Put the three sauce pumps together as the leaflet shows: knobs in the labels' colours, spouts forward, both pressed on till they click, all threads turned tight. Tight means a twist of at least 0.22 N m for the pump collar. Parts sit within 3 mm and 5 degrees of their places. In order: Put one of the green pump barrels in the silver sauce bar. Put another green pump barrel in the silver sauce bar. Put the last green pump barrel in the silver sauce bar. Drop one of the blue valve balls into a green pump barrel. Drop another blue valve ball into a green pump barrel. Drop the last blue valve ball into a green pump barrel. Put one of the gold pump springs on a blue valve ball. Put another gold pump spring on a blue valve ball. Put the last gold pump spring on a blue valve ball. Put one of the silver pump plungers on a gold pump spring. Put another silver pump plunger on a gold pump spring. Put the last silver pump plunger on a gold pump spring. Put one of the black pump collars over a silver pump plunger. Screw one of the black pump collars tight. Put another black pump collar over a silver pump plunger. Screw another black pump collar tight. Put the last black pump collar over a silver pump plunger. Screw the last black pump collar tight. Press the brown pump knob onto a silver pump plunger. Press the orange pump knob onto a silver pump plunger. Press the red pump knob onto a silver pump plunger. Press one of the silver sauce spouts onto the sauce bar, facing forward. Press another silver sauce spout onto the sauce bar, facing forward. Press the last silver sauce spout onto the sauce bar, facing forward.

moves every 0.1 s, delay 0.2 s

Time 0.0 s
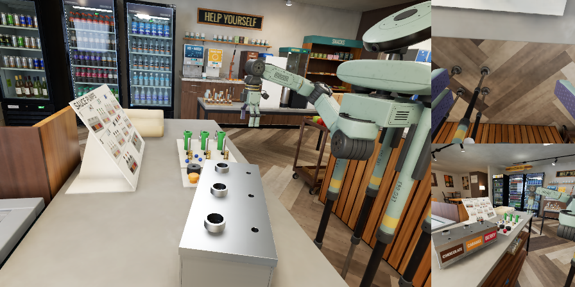C519 R544565519500600500473500596120e628529541

hold
R500497500
R500491500e500491500
R500484500e500483500
R500483500e500481500
R500490500e500489500
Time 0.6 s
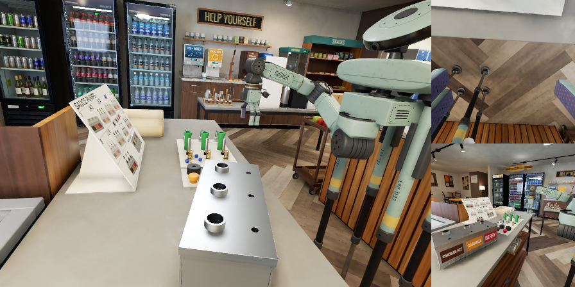C519 R544561519500600500473500596120e628525541

hold
R500500500
hold
hold
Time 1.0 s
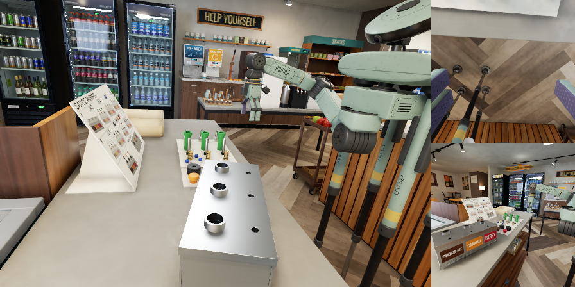C519 R544558519500600500473500596120e628522541

R489502495
R477504489500500500460
R464507482500500500460e464497494
R457508478500500500460e459497491
R455508477500500501460e455498488
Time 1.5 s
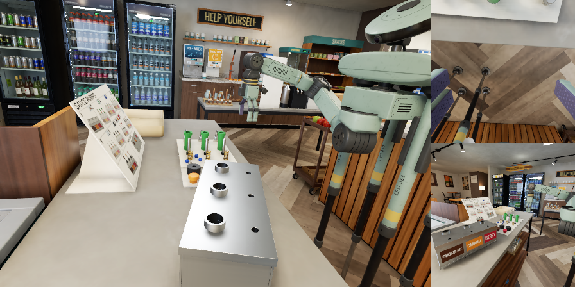C519 R537560516500600500473500596118e619522540

R456508478500500501460e457502487
R465507483500500501460e466501488
R476505488500500501462
R487502493
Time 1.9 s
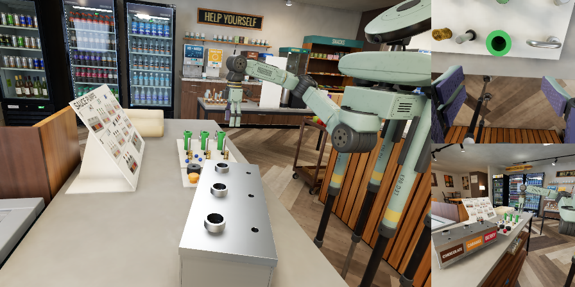C519 R519563508500600500472500596085e601522535

hold
hold
hold
R499507501
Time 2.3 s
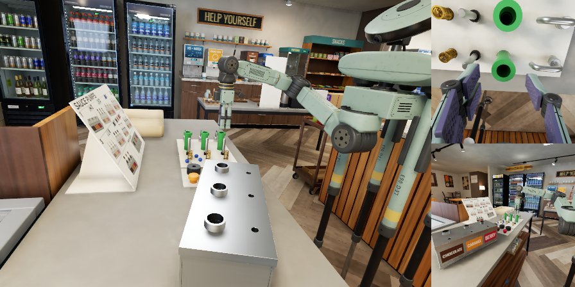C519 R514564505500600500473500596052e598522534

R499514501
R499519500
R500518500
R500514500
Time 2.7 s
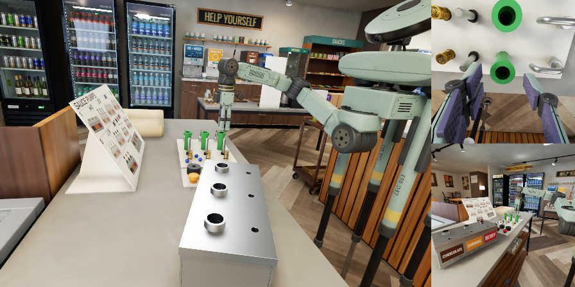C519 R514568506500600500473500596052e598525535

R500509500
hold
R500502500
R500500500
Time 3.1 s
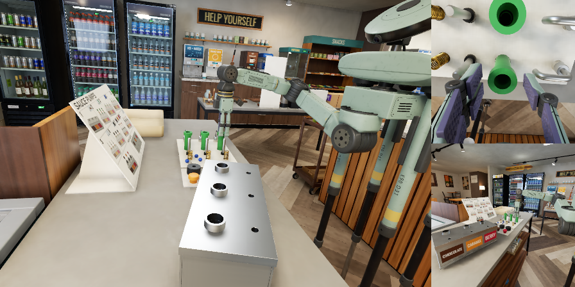C519 R514573505500600500473500596052e598527536

R500500500500500500460
R500500500500500500460
R500500500500500500460
R500500500500500500460e500495498
R500500500500500500460e500495498
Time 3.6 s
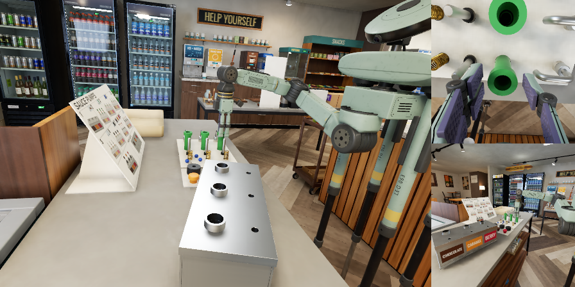C519 R514573506499600500473500596044e598527536

Re501499500
hold
hold
hold
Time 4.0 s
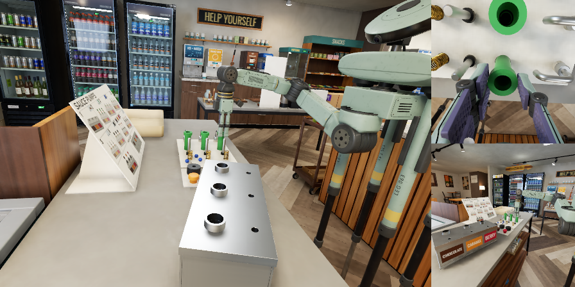C519 R514573506499600500473500596035e598526536

hold
R500492500
R500479500
R500465500
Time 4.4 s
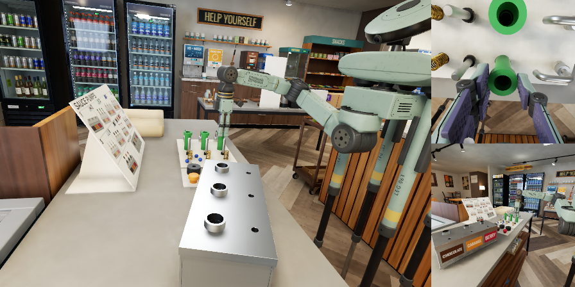C519 R514573506499600500473500596035e598526536

R500454500
R500451500
R500457499e492489491
R500471500e492495493
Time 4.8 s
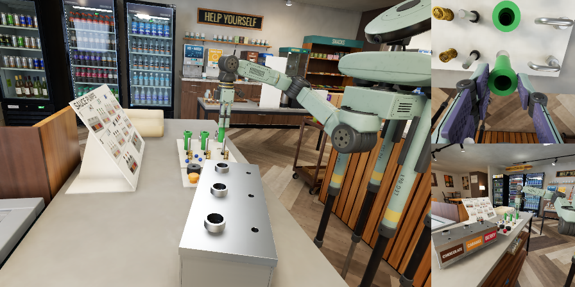C519 R514557506499600500473500596035e597519533

R500488500
hold
hold
hold
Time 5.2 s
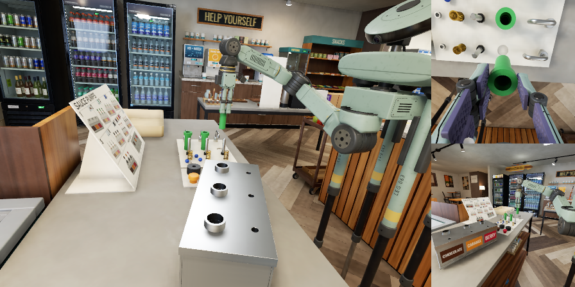C519 R514547505500600500473500596035e595518531

hold
hold
Re495508502
Re491517504
Re489519503
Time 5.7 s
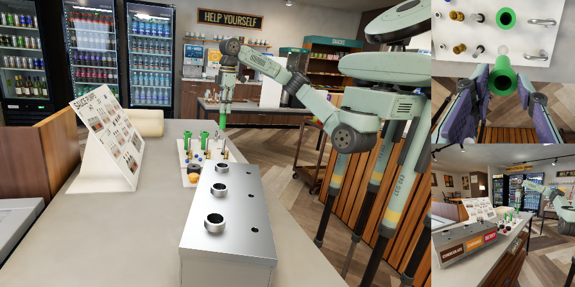C519 R514547505499600500473500596035e594519531

hold
hold
hold
hold
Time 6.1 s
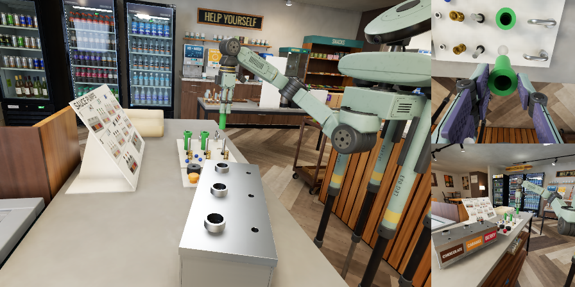C519 R514547505499600500473500596035e592524532

B501501499
B504505496
R500500500 B510511490
B517519483
B523526477
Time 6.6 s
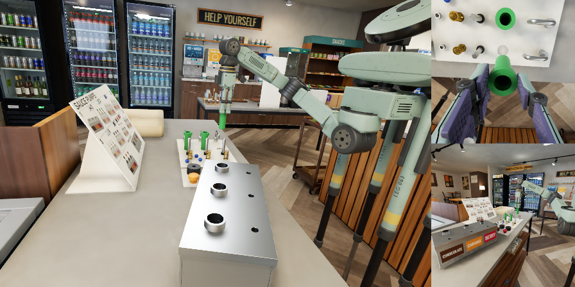C519 R514547505499600500474500597035e592524531

B528531473
B532535469
B535539465
B536540465
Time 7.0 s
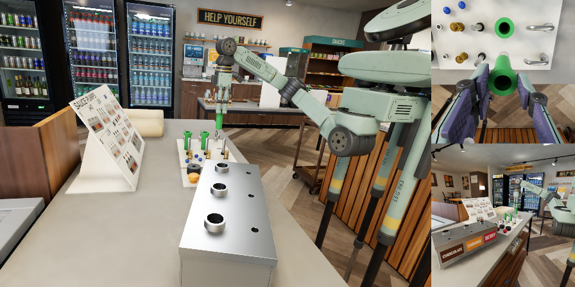C519 R509547504499600500481500598035e589524523

B536539465
B534537466
B532535468
B528531472
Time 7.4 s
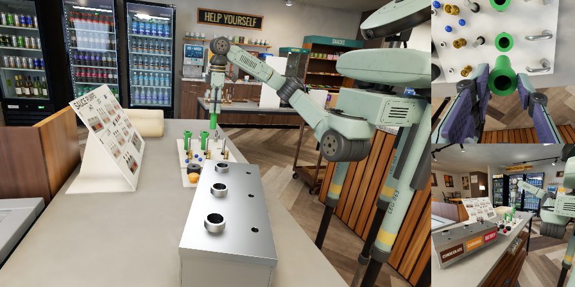C519 R502547502499600500493500600035e584524513

B523526477
B517519483
B511512489
hold
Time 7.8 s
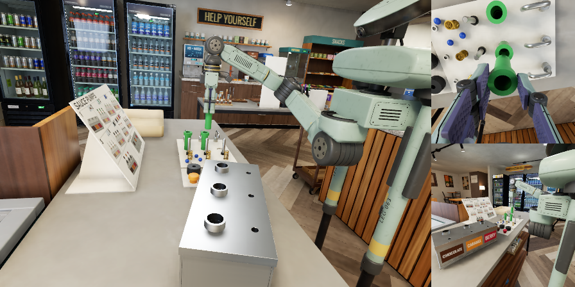C519 R498547501500600500499500600035e580524507

hold
hold
hold
hold
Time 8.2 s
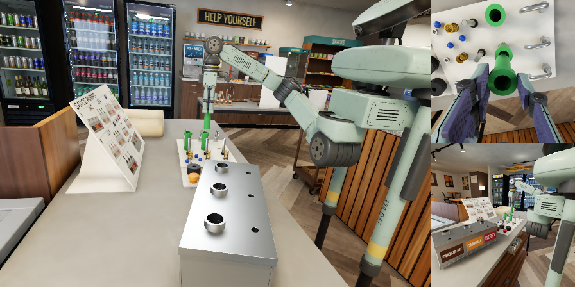C519 R498547501499600500500500600035e580524506

hold
hold
R501498487e505488496
R502496472e506482494
R504494458e502485494
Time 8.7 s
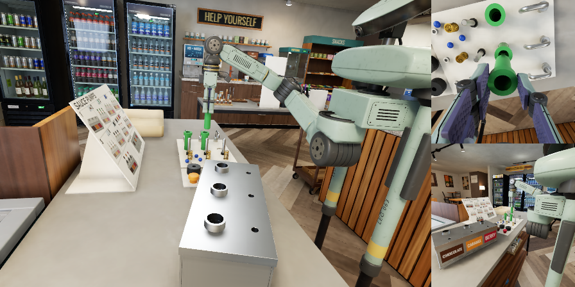C519 R498547501499600500500500600035e580522505

R504494449e498488494
R504494445e491495495
R504493445
R504493445
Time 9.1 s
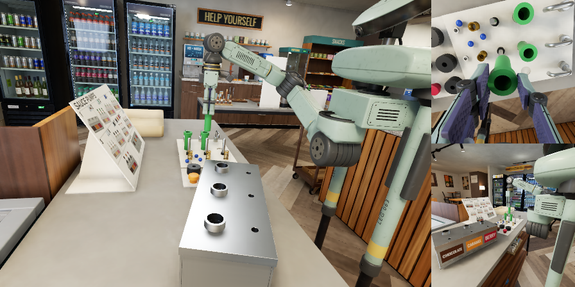C519 R499545479499600501500499600035e580517503

R505493445
R505493444
R504493444
R504494446
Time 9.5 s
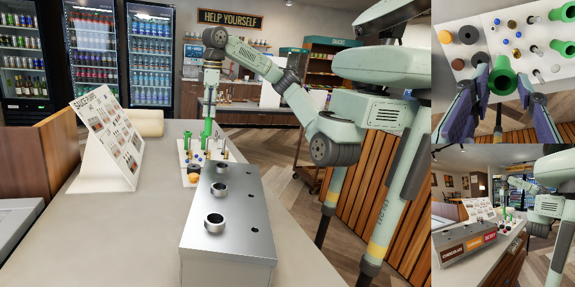C519 R500542459499600501499499600035e573514499

R504493445
R504493445e473491481
R504493444e468495479
R504494445e465500477
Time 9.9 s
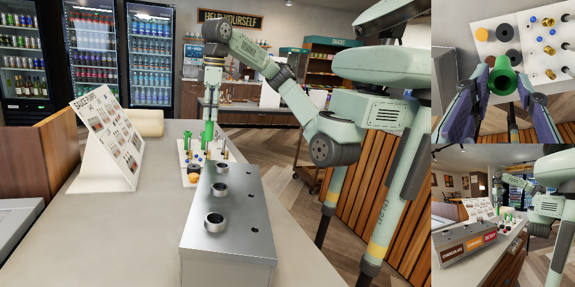C519 R501539436499600501500499600035e562509492

R504494446e465501474
R504495444e467497470
R504496444e466499467
R505497445e467500465
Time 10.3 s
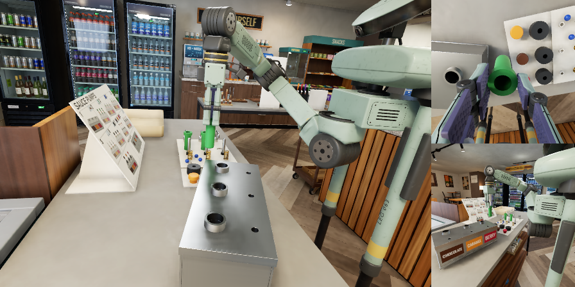C519 R502537412500600500500500600035e548508480

R505499445e465505461
R504500445e471501459
R504500445e478497457
R504499444e477501453
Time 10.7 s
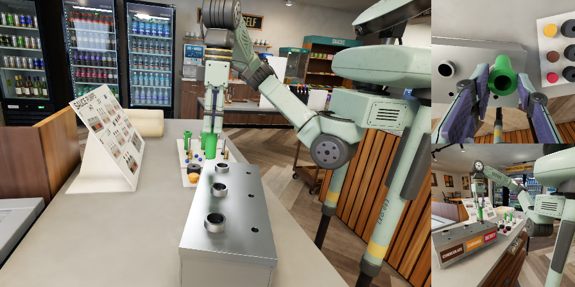C519 R504536389500600501499499600035e533508464

R504499445e479503452
R504500445e485499452
R504499446e492494452
R505499446e491501449
